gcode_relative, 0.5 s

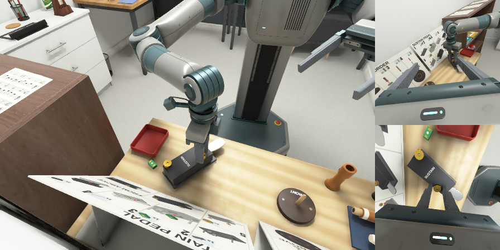R 680 -208 71, -1 1 -100, -99 11 1, 34. L 587 56 324, 61 -69 -39, -77 -63 -11, 128. Base. Camera 1035 -145 590, -65 -19 -73, -25 97 -3

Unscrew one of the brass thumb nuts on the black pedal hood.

T1 G91 G1 X-0.2 Y-0.5 Z-0.3 A-0.3 B0.2 C4.4 S0.0
